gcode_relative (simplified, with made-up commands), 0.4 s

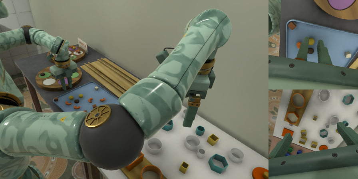R 497 -470 295, -1 0 -100, 77 64 -1, 110. L 411 123 71, 0 1 -100, 100 6 0, 21. Base. Camera 117 -653 634, 56 57 -59, 74 -67 5

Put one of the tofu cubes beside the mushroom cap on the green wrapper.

T2 G91 G1 X15.2 Y-109.7 Z-0.5 A0.0 B0.0 C0.4 S21.3
